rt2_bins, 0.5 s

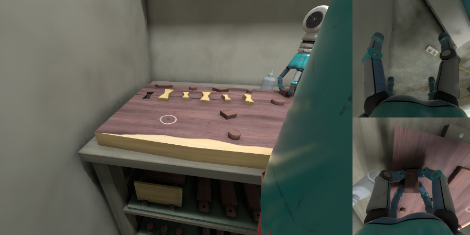R 108 -737 860, 0 1 -100, 9 100 1, 37, tips 0 -21 123, 24 0 122, 0 30 123, -28 0 123. L 44 375 378, 0 0 -100, 0 -100 0, 126, tips 0 73 123, 73 0 123, 0 -73 123, -73 0 123. Base. Head -52 30. Camera 132 -71 1039, 53 -68 -50, -79 -61 0

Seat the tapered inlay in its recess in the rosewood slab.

0 128 128 120 128 128 128 210 128 128 128 128 128 128 128 128 128 127 128 128 128 128 128 128 128 128 0 128 128 128 128 128 128 128 128 128 128 128 128 128 128 128 128 128
